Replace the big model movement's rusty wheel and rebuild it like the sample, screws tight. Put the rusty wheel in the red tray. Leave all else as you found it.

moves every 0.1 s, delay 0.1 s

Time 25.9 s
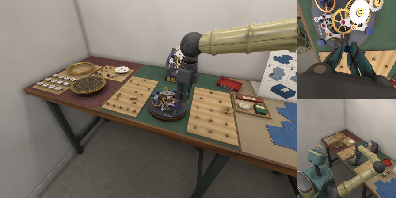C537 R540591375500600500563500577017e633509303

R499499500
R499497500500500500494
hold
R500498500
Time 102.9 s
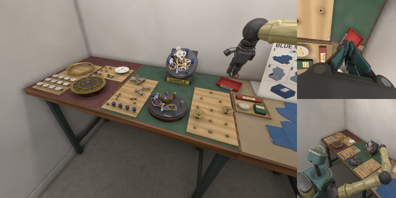C537 R621581425514591538535459584003e652520290

R519525531510496494500
R510526517
R502520507503499499500
R498510502
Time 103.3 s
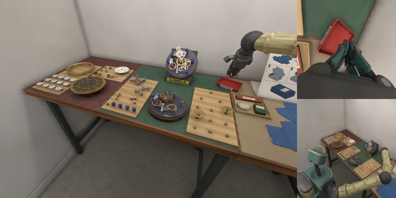C537 R627590434517587546530451582003e652524293

hold
hold
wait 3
R499501498
R498503497
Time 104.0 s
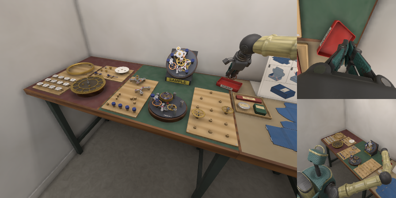C537 R626592434517587547530450581003e652525293

R497504497500499499500
R497504497
R497504497500500500500
R498504497
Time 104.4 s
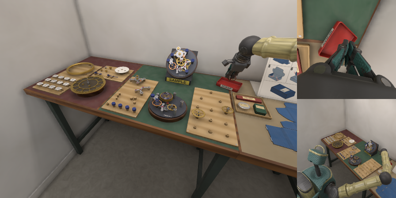C537 R625593433517586547528450582003e653525293

R499505498
R499505500
R499505500
R499505500e502505501
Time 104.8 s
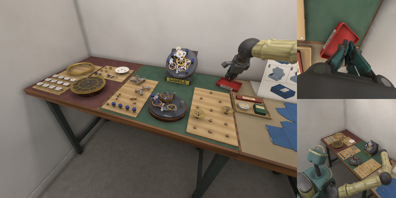C537 R625596432517587547529450582003e653525293

R500505500
R500505500
R499505499
R499505499
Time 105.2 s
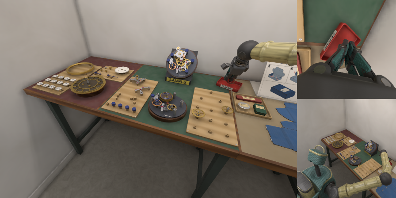C537 R625598432517587547529450582003e654527293

R500506500
R500506500
R499505500
R499502500
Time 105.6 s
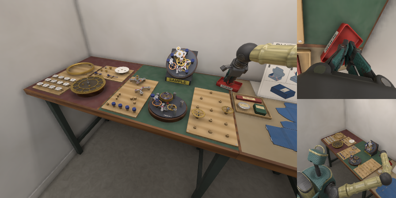C537 R625601432517587547529450582003e654528293

hold
hold
R499500499500500500516
hold
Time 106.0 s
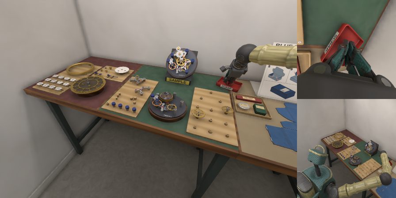C537 R625601432517587547529450582003e654528294

hold
hold
hold
hold
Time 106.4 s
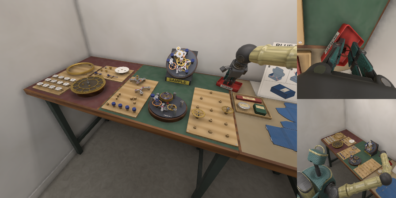C537 R625602432517587547529450582022e654528294

hold
hold
R499492499
R498483497
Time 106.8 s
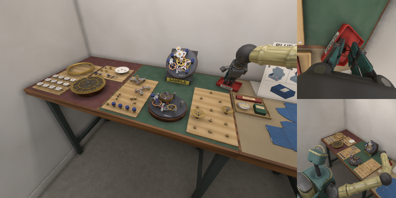C537 R625601432517587547529450582022e654527293

R498469497e499491494
R497460496499500500500e498489494
R488462484495502503500e497485492
R476470469490505506497e497484490
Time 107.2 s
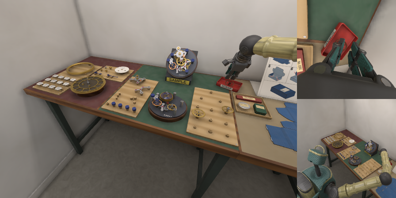C537 R624590431517587547529450582022e653524291

R468481456487507507500e498485489
R465493450485507508500e500488489
R464499448484507508500e501491490
R464499447484508507500e500492491
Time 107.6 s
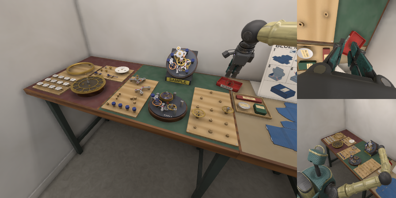C537 R610581411510596528542471586019e653517285

R465499445484508507500e501492490
R467500445485507506497e503494489
R472504444488505505500e507497485
R478510445491504504500e511501480
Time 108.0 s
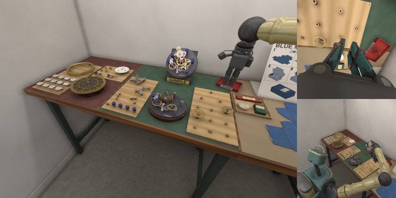C537 R596581387503600507552493585016e655514279

R487520455494502502500e514507482
R494529468497501501500
R498529483
R499521493
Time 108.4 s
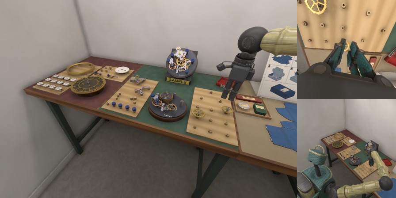C537 R591590370501600501555499584016e660517273

R499510498
hold
R500500500
R500500500
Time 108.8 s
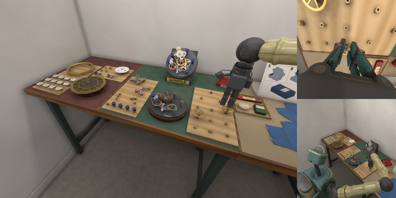C537 R591594369500600500555500584016e660518273

R500501500
R500504500
R501507501
R501510501
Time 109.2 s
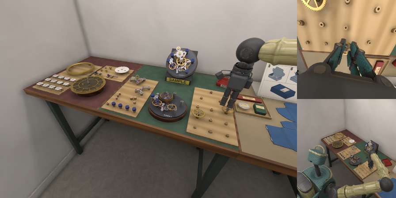C537 R591595370500600500555500584016e661518273

R500509500500500500484
R500505500
hold
R499500500
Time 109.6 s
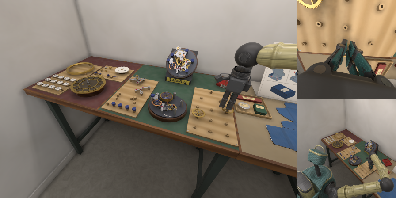C537 R592599370500600500555500584003e661519274

hold
hold
R500493500e501501499
R499483500e500498498
R497470501e496491497
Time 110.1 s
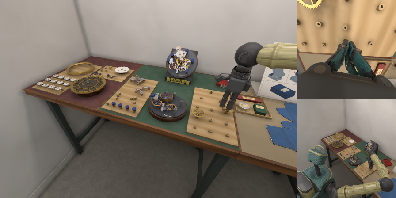C537 R592598370500600500555500584003e661519274

R490462501e491485499
R469469503e482481511
R450483506e473479525
R439495509e467479533
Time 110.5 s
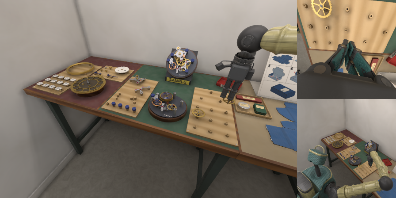C537 R583583371500600500555500584003e653511278

R438499508e466482534
R438500506e464484534
R438500507e462485533
R437501508e460487532
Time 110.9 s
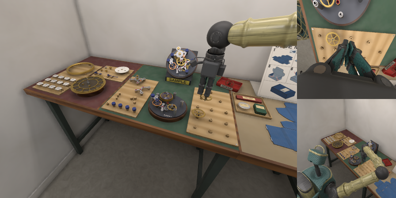C537 R559583374501600500555500584003e641505289

R439502508e459489531
R449507506e465494527
R461512504e473498522
R479516503e486503515
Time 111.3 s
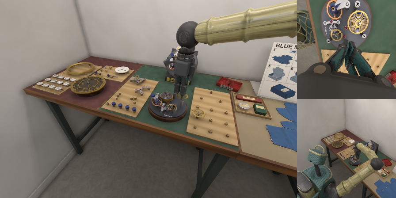C537 R532585377501600500555500584003e621500305

R494516501e496505508
R500510500e501504503
hold
R500500500
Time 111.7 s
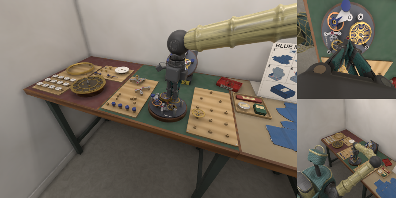C537 R528590377500600500555500584003e620501307

hold
hold
hold
R499501500
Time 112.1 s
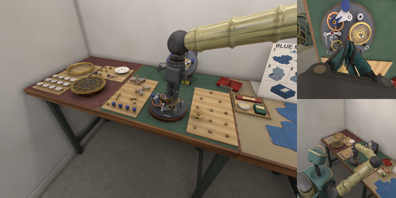C537 R528590377500600500555500584003e620501307

R500504500
R500505500
R500505499
R500505499
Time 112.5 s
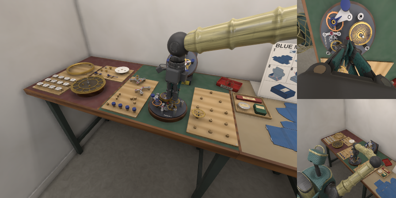C537 R528592377500600500555500584003e620502307

R500506500
R500506500
R499506500
R499504500
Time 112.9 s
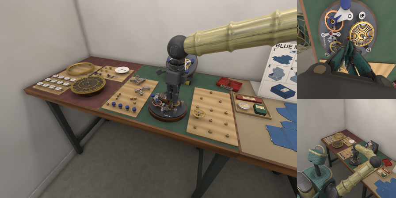C537 R528595377500600500555500584003e620502308

R500502500
hold
hold
R500500500
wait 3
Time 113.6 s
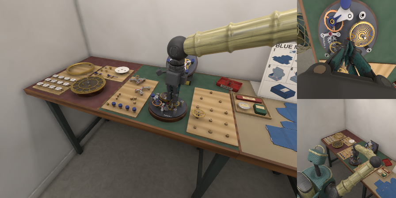C537 R529595377500600500555500584003e620502308

R500500500500500500511
hold
hold
hold
R499498500
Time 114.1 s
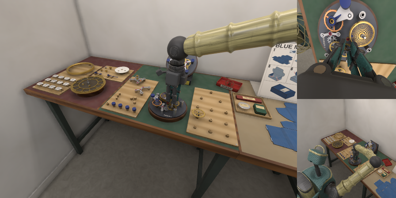C537 R529595377500600500555500584017e620502308

R499493500
R503489498
R515488491
R528491483e526500478
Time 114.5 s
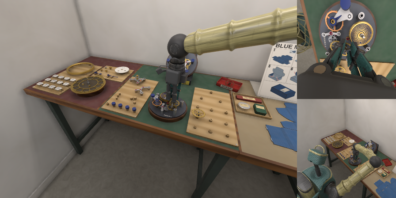C537 R529592377500600500555500584017e621501307

R540494477e536504470
R545499475e540506466
R541502477e535507469
R533504481e528508475
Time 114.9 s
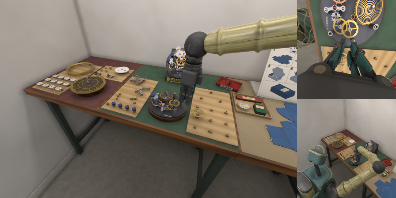C537 R545590368500600501555500584017e635502294

R519509488
R508512495
R501508499
hold
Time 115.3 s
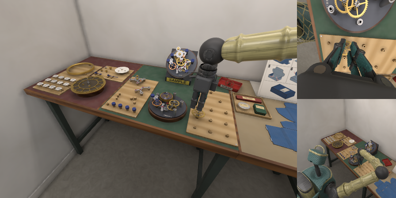C537 R554594363500600500555500584017e643505288

hold
hold
R499504500
R498509500
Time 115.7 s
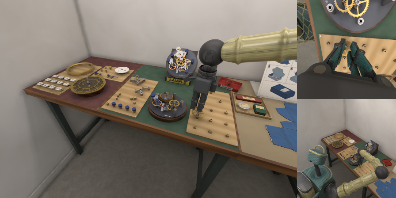C537 R554594363500600500555500584017e643505288

R498511500
R499510500500500500483
R500506499
hold
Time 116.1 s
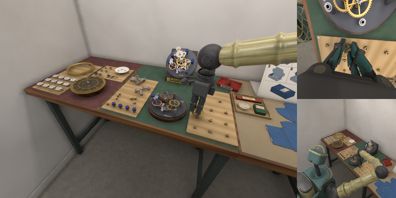C537 R554599363500600500555500584007e643506289

hold
hold
hold
R499492500
R499482500e500497496
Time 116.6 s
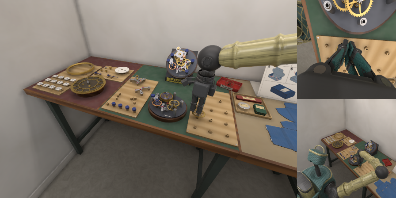C537 R554599362500600500555500584003e643506289

R496469502e498493494
R490462506e491487497
R472469516e475484514
R455485526e460486532
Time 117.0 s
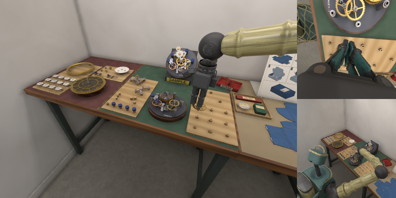C537 R551585365500600500555500584003e638501290

R445496533e452491541
R445501532e452495540
R454506526e458500534
R464513521e468504528
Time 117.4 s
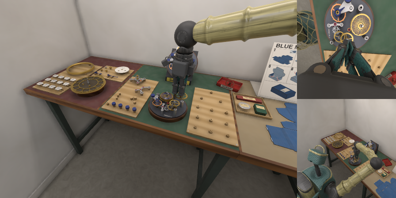C537 R531583376501600499555500584003e622498303

R480517512e483506518
R493517504e495505509
R500510500e501504503
hold
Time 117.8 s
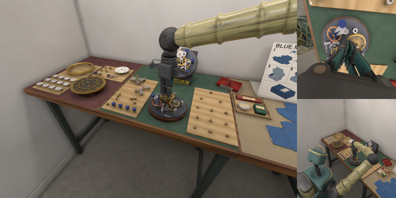C537 R521589382500600500555500584003e613500311

hold
hold
R500501500
R500503500
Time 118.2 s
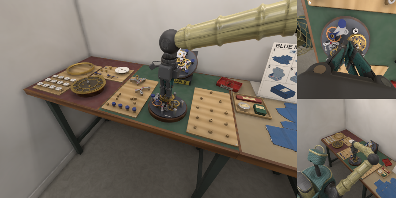C537 R521590382500600500555500584003e613501311

R500504499
R500505499
R500505500
R500506500
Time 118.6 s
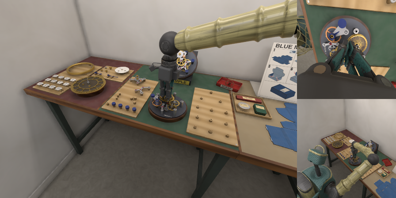C537 R521592382500600500555500584003e613501312

R500506500
R500505500
R500505500
R499504500
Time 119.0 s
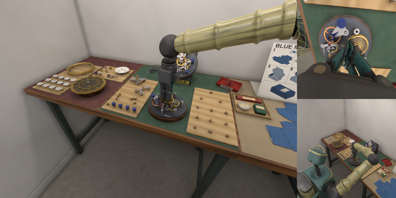C537 R521595382500600500555500584003e613502312

hold
R500500500
hold
hold
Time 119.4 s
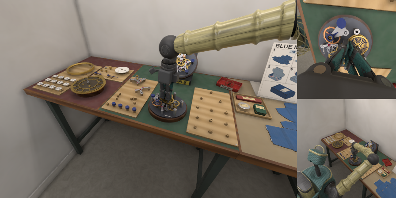C537 R521595382500600500555500584003e613502313

hold
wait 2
R500500500500500500511
hold
hold
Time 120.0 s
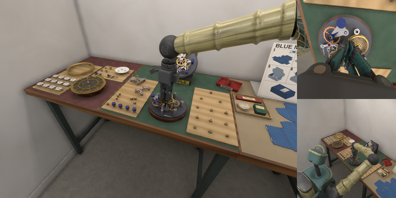C537 R521595382500600500555500584014e613502313

hold
hold
R499495500
R499488500500500499509
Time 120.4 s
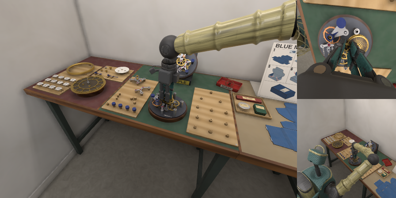C537 R521595382500600500555500584017e613501312

R494483509
R486484523500501500520
R478490538500502500500e472506521
R473496549500502500518e463512529
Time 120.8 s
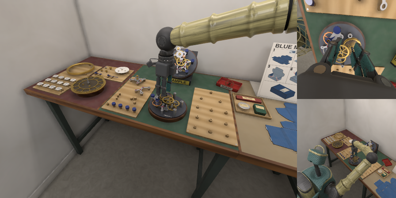C537 R516588391500600500556500583042e605501317

R470500553500503500500e457516532
R468500555501503500518e454518531
R468501555501503500500e452521530
R468500555501503500518e449524529
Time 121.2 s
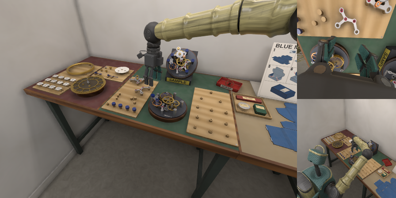C537 R504588411500600499559501581072e590507327

R469501554e447527527
R469502554502502500508e444530525
R474512544502502500500e452531521
R483526529e470528515
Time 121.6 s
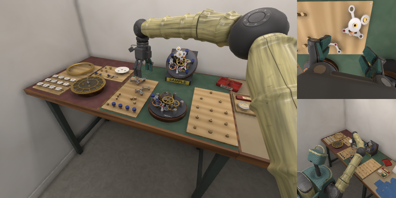C537 R490590436500600499562501579090e562522341

R493531515502501500500e487520510
R499524505e498511506
R500514500
hold
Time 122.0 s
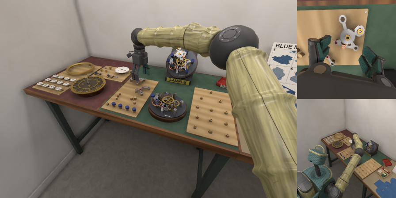C537 R488600440500600500563500578090e559529344

R501501500
hold
hold
hold
R499505500
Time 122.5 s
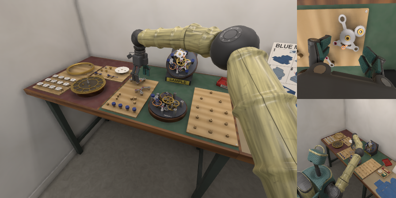C537 R488600440500600500563500578090e559529344

R499510500
R499513500
R500512500500500500481
R500507500
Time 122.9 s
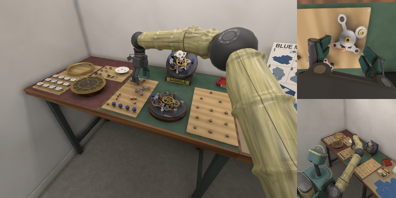C537 R488604440500600500563500578090e559530345

hold
hold
hold
hold
R500493500500500500490
